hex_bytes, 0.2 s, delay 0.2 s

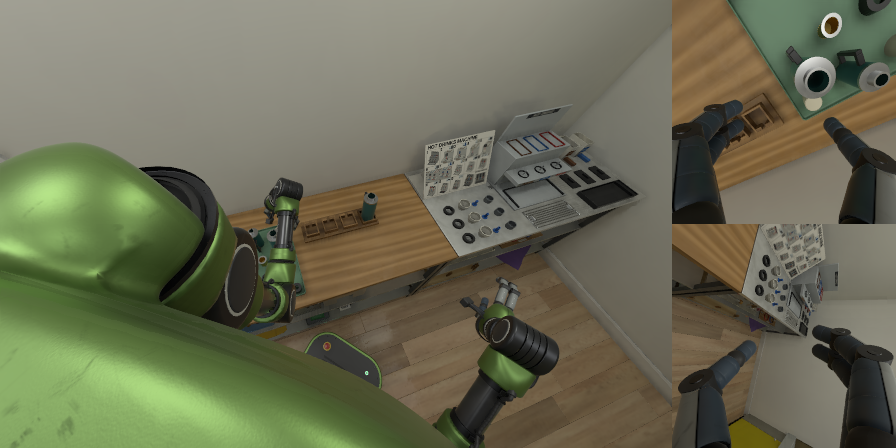R 437 625 169, 52 45 72, 26 -89 37, 62, tips 0 -40 146, 12 39 147, -12 39 147. L -221 785 507, 0 100 0, -94 0 33, 89, tips 0 54 145, 12 -52 146, -12 -52 146. Base. Head 31 58. Camera 1008, 0 84 54, 100 0 0

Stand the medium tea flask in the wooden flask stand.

80080080080080080081A80080080080080080080080080084A88388D81D7FF75149D800800800800800800800800800800800800800800
